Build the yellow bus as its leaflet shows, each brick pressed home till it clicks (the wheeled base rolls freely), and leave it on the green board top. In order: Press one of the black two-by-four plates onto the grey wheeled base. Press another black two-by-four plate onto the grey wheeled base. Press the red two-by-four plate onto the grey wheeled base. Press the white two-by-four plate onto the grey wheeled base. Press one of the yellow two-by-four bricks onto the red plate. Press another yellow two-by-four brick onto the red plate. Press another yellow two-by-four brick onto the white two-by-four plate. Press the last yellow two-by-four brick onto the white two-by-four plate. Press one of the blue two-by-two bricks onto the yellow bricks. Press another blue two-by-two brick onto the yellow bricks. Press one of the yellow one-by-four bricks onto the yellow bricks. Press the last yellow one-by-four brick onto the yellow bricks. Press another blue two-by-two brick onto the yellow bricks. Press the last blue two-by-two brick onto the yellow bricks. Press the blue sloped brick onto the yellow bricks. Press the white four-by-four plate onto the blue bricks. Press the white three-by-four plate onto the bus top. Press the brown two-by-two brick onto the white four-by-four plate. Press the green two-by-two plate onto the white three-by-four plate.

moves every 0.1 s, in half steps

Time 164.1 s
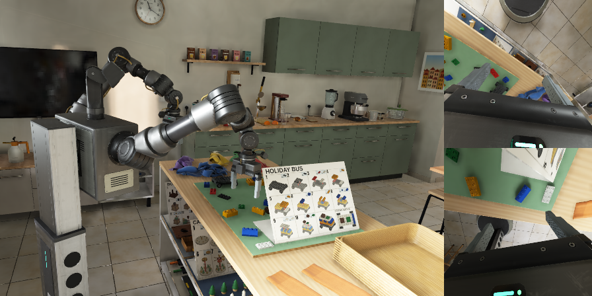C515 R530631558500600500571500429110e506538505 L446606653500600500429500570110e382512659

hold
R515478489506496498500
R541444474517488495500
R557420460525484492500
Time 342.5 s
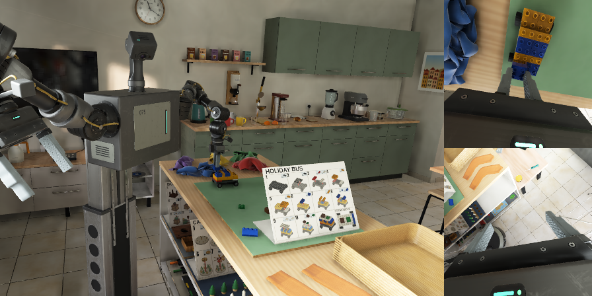C515 R429559385556583500492506401110e365511445 L501650696500600500535500406024e461551730

hold
L500500500
hold
L500504500
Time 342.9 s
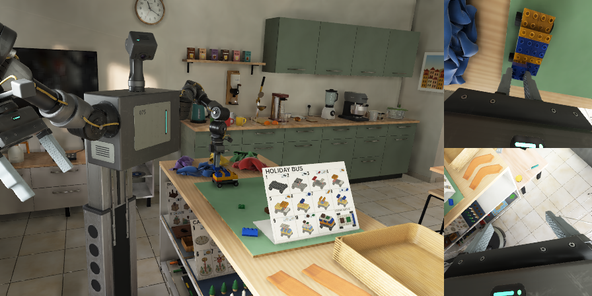C515 R429559385556583500492506401110e365511445 L501650696500600500535500406024e460551730

L502508499500498500500
L504516498
L502522499
L502522499
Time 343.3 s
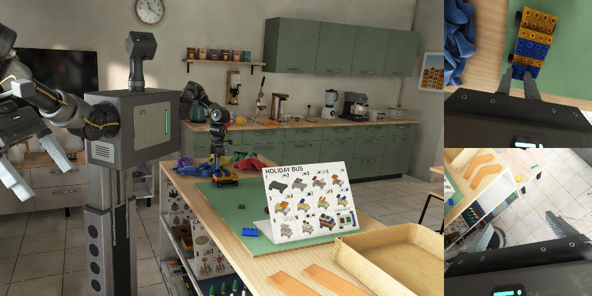C515 R429559385556583500492506401110e365511445 L501653696500600500535500406024e462552730

L504518498
L504512498
L502510499
L500508500
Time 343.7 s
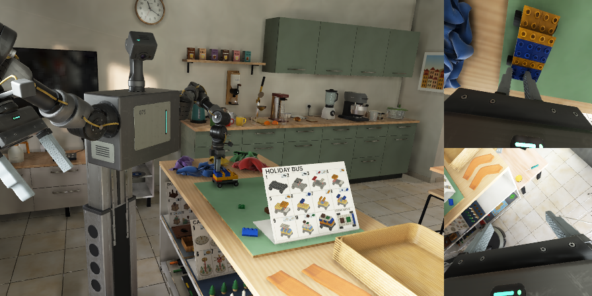C515 R429559385556583500492506401110e365511445 L502656696500600500535500406024e464553730

L499506498
L500506500
L500506500
hold
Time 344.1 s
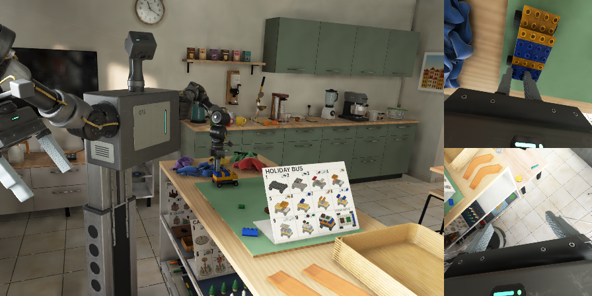C515 R429559385556583500492506401110e365511445 L502656695500600500535500406024e464553730

hold
hold
L500502500500500500510
L500502500500500500508
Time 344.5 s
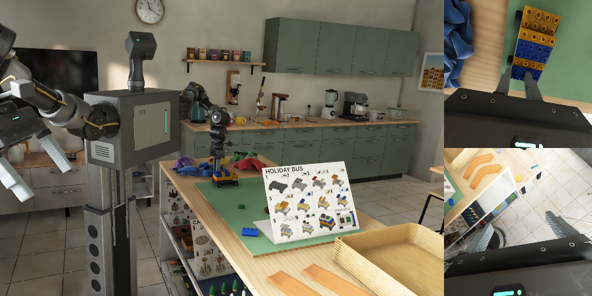C515 R429559385556583500492506401110e365511445 L501656696500600500535500407034e464553730

hold
hold
L502500499
L502492499
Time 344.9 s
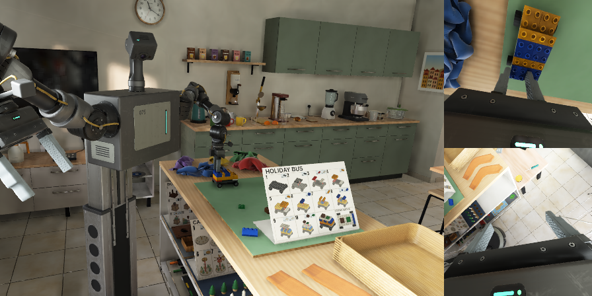C515 R429559385556583500492506401110e365511445 L502656695500600500535500406032e464553730

L500482500
L498484501
L496494502
hold
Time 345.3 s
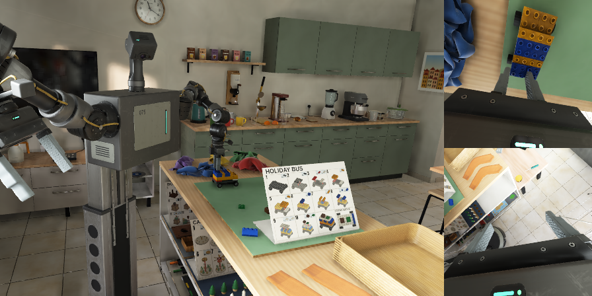C515 R429559385556583500492506401110e365511445 L501653695500600500535500406032e463552730

L500502500500500500480
hold
hold
hold
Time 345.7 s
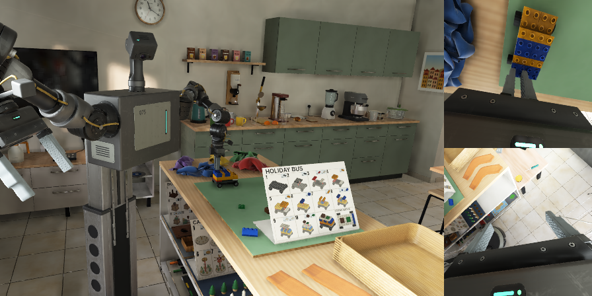C515 R429559385556583500492506401110e365511445 L501654695500600500535500406012e463552730

hold
L500506500
L500514500e506510499
L500516500e504512500
L500514500e504508500
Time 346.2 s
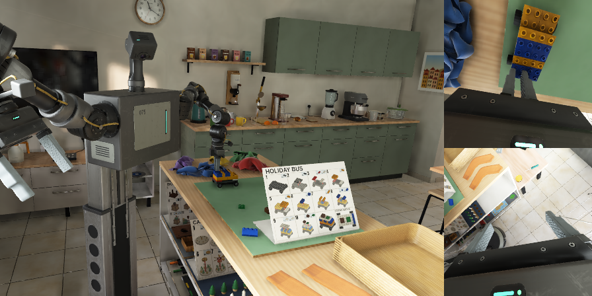C515 R429559385556583500492506401110e365511445 L502655695500600500535500406013e464553730

L500516500e506508499
L501516502e508506499
Le502508499
L503512501
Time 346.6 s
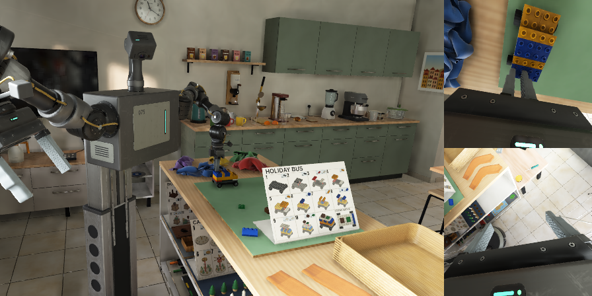C515 R429559385556583500492506401110e365511445 L501656695500600500535500406013e464553730

L503508501
L503504501
hold
hold
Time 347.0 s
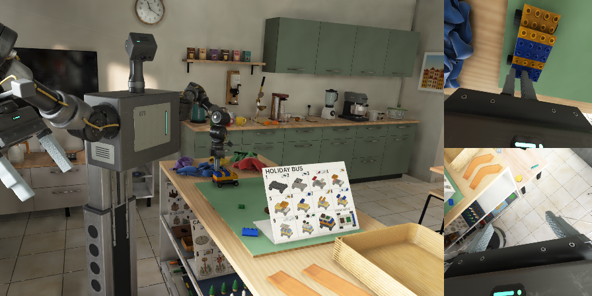C515 R429559385556583500492506401110e365512446 L502656695500600500535500406013e464553730

hold
hold
hold
hold
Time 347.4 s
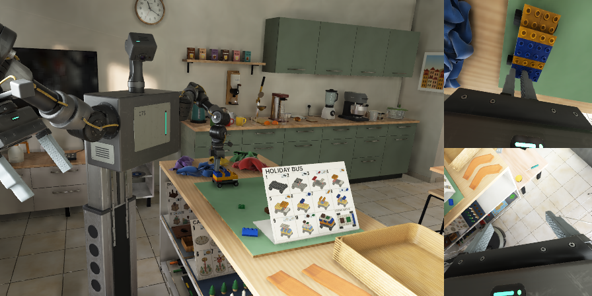C515 R429559385556583500492506401110e365512446 L501656695500600500535500406013e464553730

hold
hold
L500490500
L501480497
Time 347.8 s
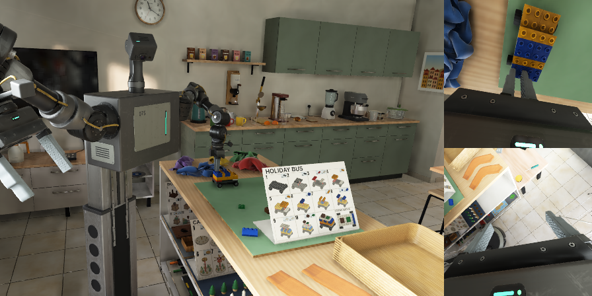C515 R429559385556583500492506401110e365512446 L501656695500600500535500406013e463553730

L505474487498496501500
L513478470498492501540
L522482449496488500540
L530488433494484501540
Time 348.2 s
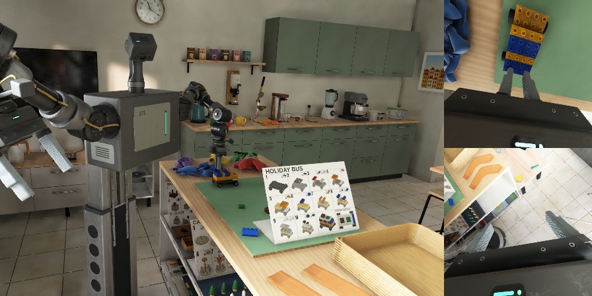C515 R429559385556583500492506401110e365512446 L504651690500600498540498408028e467552730

L539494414490480502540
L544500401488476503532
L548502393488474503500
L549500390489472505500
